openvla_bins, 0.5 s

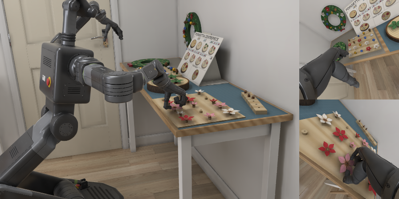R 116 42 1428, 5 95 30, 92 -16 35, 24, tips 16 20 106, 16 74 108, 6 44 67, -10 41 61, -21 39 55. L -231 -385 2022, 5 95 30, -85 20 -48, 96, tips 15 12 123, 21 -106 124, 4 -106 125, -13 -107 122, -28 -104 102. Base. Camera 501, -5 -95 -30

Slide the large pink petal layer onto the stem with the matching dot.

127 112 123 128 128 128 23 128 128 128 128 128 128 128 128 128 128 128 128 128 129 127 128 128 128 128 128 128 255 128 128 128 128 128 128 128 128 128 128 128 128 128 128 128 128 128 128
